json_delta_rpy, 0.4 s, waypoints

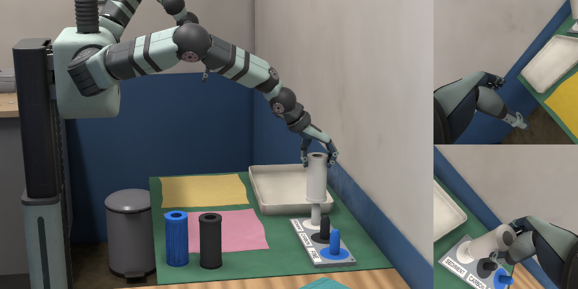R 651 -284 190, 1 -1 -100, 100 -1 1, 48, tips 13 10 105, 18 71 105, 3 69 105, -10 64 102. L 443 154 330, 0 0 -100, -100 0 0, 81, tips 13 10 103, 18 -89 104, 3 -89 105, -11 -90 102. Base. Camera 208 -1929 780, 10 95 -30, 99 -11 -1

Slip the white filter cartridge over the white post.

{"right": {"position": {"x": 0.5, "y": -1.7, "z": -38.4}, "rotation": {"roll": 0.4, "pitch": 0.5, "yaw": 0.4}, "grip": 0.42, "thumb": {"thumb_x": 1.1, "thumb_y": 17.6, "thumb_z": -2.1}, "index": {"index_x": -0.8, "index_y": -10.9, "index_z": -0.9}, "middle": {"middle_x": 0.4, "middle_y": -4.6, "middle_z": -0.8}, "ring": {"ring_x": 0.0, "ring_y": 0.4, "ring_z": 0.0}}, "left": {"position": {"x": 0.3, "y": 0.2, "z": -0.1}, "rotation": {"roll": 0.0, "pitch": -0.1, "yaw": 0.0}}, "base": {"forward": 0.4, "left": 0.4, "turn_left": 0.0}}
